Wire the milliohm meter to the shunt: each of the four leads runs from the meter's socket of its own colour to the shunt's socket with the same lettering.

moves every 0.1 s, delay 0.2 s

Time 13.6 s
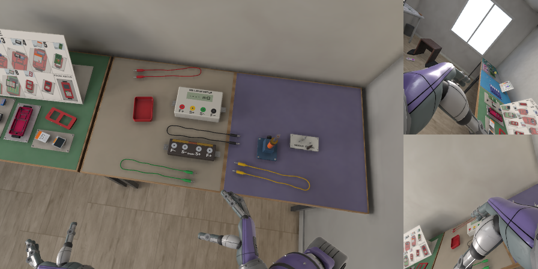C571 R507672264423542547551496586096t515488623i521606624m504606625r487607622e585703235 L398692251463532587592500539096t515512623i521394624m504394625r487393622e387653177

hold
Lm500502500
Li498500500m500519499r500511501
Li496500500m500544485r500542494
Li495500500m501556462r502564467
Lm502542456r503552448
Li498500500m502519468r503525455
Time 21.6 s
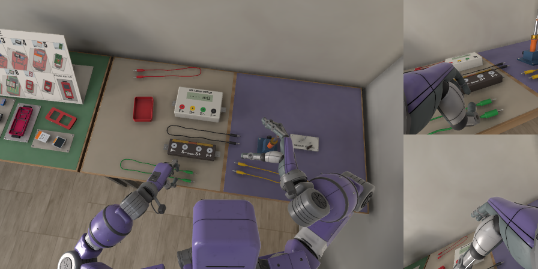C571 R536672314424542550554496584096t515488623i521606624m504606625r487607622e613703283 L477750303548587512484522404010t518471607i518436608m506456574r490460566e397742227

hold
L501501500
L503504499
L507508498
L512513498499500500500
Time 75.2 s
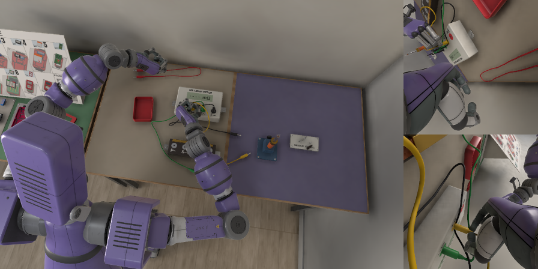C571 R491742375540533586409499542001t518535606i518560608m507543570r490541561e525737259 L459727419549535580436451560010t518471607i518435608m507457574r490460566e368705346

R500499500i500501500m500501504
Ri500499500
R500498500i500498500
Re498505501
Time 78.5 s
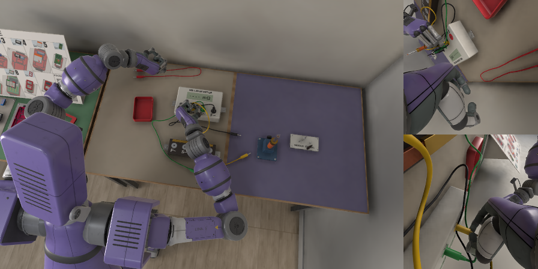C571 R491743375539531586409499542000t515539605i519555609m507544564r490541557e524739258 L458726418549535580436451560010t518471607i518435608m507457574r490460566e368705346

R501510500t504509495i503487491m500500501r500500501
R501505500t503502499i501495495m500499505r500498504
R501502500t503495501i500505498m499499509r500499505
Rt502491503i499509499m499499509r500498507
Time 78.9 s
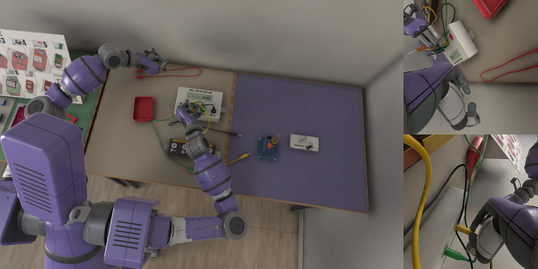C571 R491743375540532586409499542000t515539605i519554609m507545563r490543556e524739258 L458726418549535580436451560010t518471607i518435608m507457574r490460566e368705346

Rt502490503i499509499r500498507
Rt501494501i499507500m500500503r500499505
R500498500t500499500i500502500m500500502
R500497500t500501499i500499500
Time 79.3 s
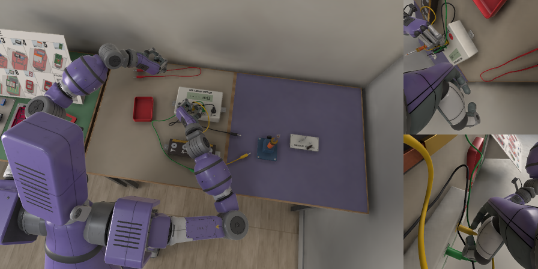C571 R491744375540533586409500542008t518530607i518563608m506543573r490540565e524739258 L459726419549535580436451560010t518471607i518435608m507457574r490460566e368705346

R500496500
R500497500
R500498500
hold
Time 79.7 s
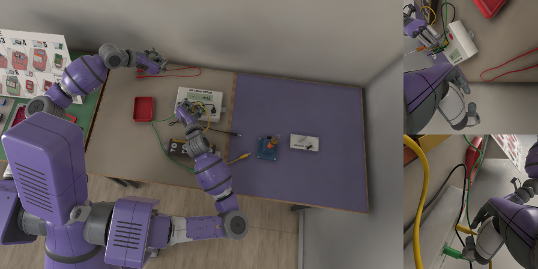C571 R491742375540533586409500542008t518530606i518564608m506543574r490540566e524738258 L459726419549535580436451560010t518471607i518435608m507457574r490460566e368705346

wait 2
Rt500504500i501495500
hold
Rt500504500i501495500
Ri500495500
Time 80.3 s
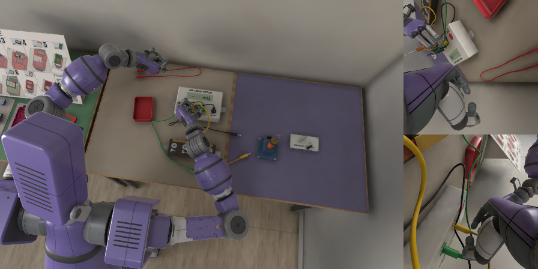C571 R491742375540533586409500542007t518531606i518563608m506543574r490540566e524738259 L459726419549535580436451560010t518471607i518435608m507457574r490460566e368705346

Rt500502500i500495500
Rt500502500i501495500
Rt500502500i501494499
R501501500t500503500i501494499
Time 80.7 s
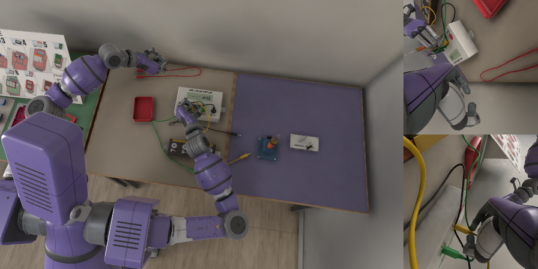C571 R491742375540533586409500542000t518535606i518558609m506543574r490540566e524738259 L458726419549535580436451560010t518471607i518435608m507457574r490460566e368705346

Ri500498499
Rt500499500i500497498
Rt500504497i501492495m500500499r500500499
Rt501508495i503487493m500500497r500500497
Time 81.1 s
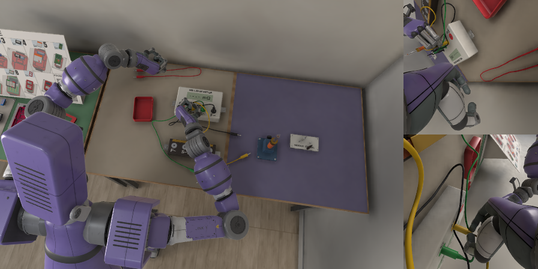C571 R491742375540533586409499542000t518537607i519556610m506543574r490540566e524738259 L458726419549535580436451560010t518471607i518435608m507457574r490460566e368705346

Rt501512493i503485491
Rm500500497r500500497
R501503500m500500497r500500497
R501506500m500500497
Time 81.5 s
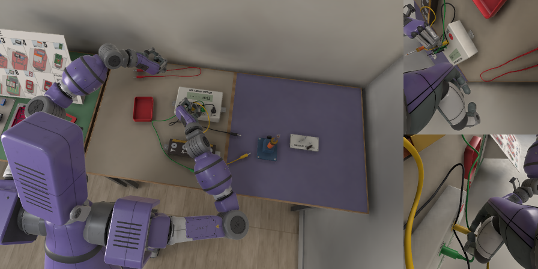C571 R491742375540533586409499542000t518538606i519555609m506543572r490540563e524738259 L458726419549535580436451560010t518471607i518435608m507457574r490460566e368705346

R501509500i503486491m500500497r500500497
R501512499m500500497r500501497
R502514499m500500497
R502516499m500500497r500501498
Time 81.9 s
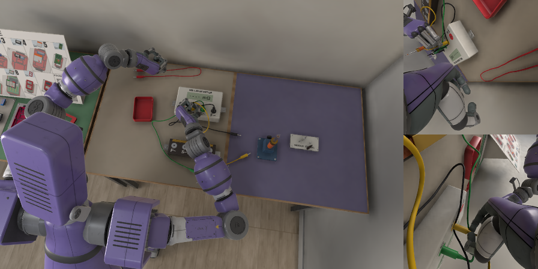C571 R491742375540532586409499542000t518539605i519554609m506543568r490540560e524738259 L458726418549535580436451560010t518471607i518435608m507457574r490460566e368705346

R501517500m500500497r500501498
R501517500m500501498
Rm500501498r500501499
Rm500501499r500501499
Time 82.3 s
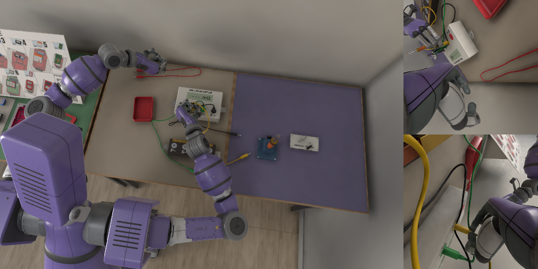C571 R491742375539531587409499542000t516539605i519555609m506543565r490542557e524739258 L458726418549535580436451560010t518471607i518435608m507457574r490460566e368705346

Rm500501499
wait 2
R501509500t503509495i503488492m500500501r500500501
R501503500t502502498i501496496m500499505r500498504
R501502500t501494500i499506498m500498510r500498508
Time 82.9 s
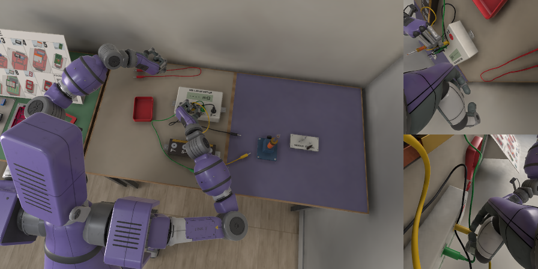C571 R491742375539531587409499542000t516539605i519555609m506545562r490543556e524739258 L458726418549535580436451560010t518471607i518435608m507457574r490460566e368705346

Rt501490503i499509499m500500507r500500507
Rt500489503i499509499m500500503r500499506
Rt500494501i499507500m500500502
R500502500500500500500t500499499m500499503
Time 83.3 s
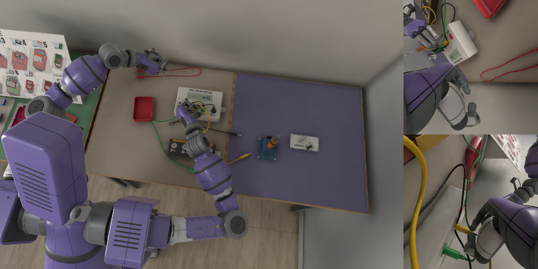C571 R491743375540533586409499542002t517535605i518560608m506543571r490541563e524738259 L459726419549535580436451560010t518471607i518435608m507457574r490460566e368705346

R500504501498500501500i500500501
R500506501497500501500i500498500m500500502r500500501
R500507500496500501500
R499506500497500501500
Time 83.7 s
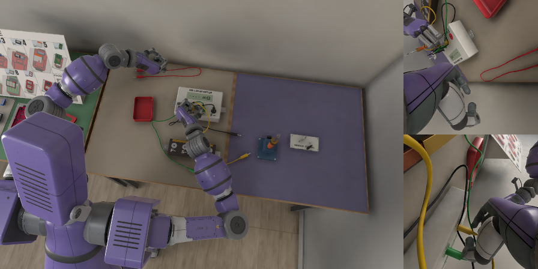C571 R491744375540534585409500542011t517529606i517567608m506543573r490540565e524738259 L459726419549535580436451560010t518471607i518435608m507457574r490460566e368705346

R499505500498500501500i500499500
R500503500498500501500i500499500
Ri500499500
hold
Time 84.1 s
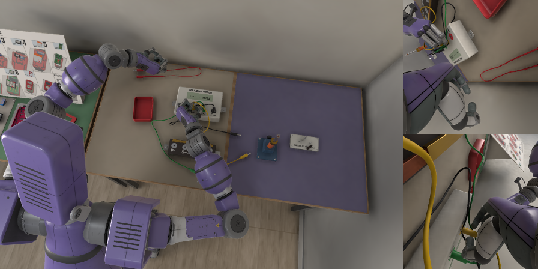C571 R491746375539538584409500542010t518529606i517565608m506543574r490540566e524738259 L459726419549535580436451560010t518471607i518435608m507457574r490460566e368705346

hold
hold
Rt500505500i501495500
hold
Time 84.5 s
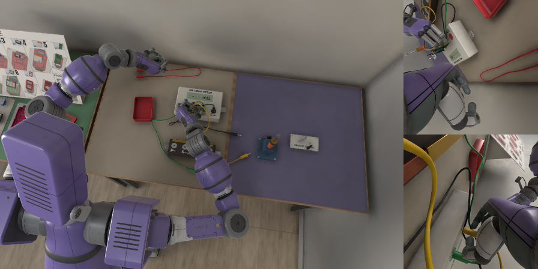C571 R491747375539540583409500542009t517530606i518564608m506543574r490540566e524737260 L459726419549535580436451560010t518471607i518435608m507457574r490460566e368705346

Ri501495500
Ri500494500
Rt500501500i500494499
Rt500496500i501494499
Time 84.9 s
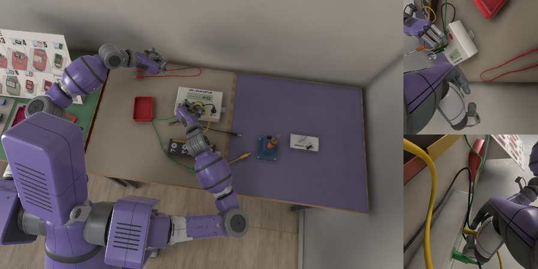C571 R491747375539539583409500542003t518534606i518561609m506543574r490540566e524737260 L459726419549535580436451560010t518471607i518435608m507457574r490460566e368705346

Rt500500499i501495497
Rt501508496i502489494m500500498r500500497
R501501500t502516492i503484489m500500497
Rt502516491i504483488m500500497r500500497
